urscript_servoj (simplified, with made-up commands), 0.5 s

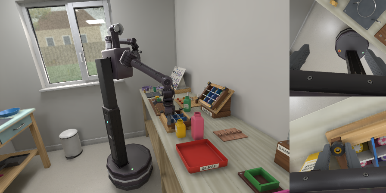R joints 86 133 -121 88 -56 4 91, 19 -649 74, 0 0 -100, 71 70 0, 28. L joints -26 139 39 110 -74 41 144, 443 255 406, 0 0 -100, 0 -100 0, 110. Torso joints 862. Base. Camera -640 -1281 552, 57 76 -30, 78 -62 -10
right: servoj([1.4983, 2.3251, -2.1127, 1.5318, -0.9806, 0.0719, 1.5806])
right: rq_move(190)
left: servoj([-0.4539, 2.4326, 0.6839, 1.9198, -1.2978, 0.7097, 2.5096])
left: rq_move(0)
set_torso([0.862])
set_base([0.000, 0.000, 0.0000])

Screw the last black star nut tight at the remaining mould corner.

right: servoj([1.6383, 2.3724, -2.0926, 1.4968, -1.0965, -0.0105, 2.2050])
right: rq_move(156)
left: servoj([-0.4550, 2.4343, 0.6848, 1.9190, -1.2974, 0.7101, 2.5108])
set_base([0.000, 0.000, -0.0001])
